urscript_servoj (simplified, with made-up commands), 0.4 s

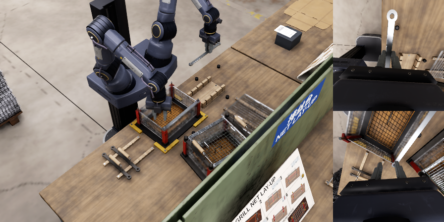R joints -20 22 -18 104 -16 57 67, 437 -210 180, 1 0 -100, 81 58 0, 36. L joints -4 -5 -27 130 -28 50 -96, 269 342 152, 0 1 -100, 100 -1 0, 16. Torso joints 532. Base. Camera 1244 -926 1430, -48 46 -75, 71 70 -4
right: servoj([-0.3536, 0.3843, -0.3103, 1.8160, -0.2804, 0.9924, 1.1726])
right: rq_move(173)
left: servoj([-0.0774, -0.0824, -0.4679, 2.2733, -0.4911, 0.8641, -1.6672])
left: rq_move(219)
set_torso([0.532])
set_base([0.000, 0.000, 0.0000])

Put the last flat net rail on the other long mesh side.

right: servoj([-0.1510, 0.2832, -0.3123, 1.8343, -0.3128, 1.0029, 0.6589])
left: servoj([-0.2647, -0.0723, -0.2045, 2.3444, -0.4522, 0.9451, -1.2411])
left: rq_move(255)
set_base([0.000, 0.000, 0.0001])
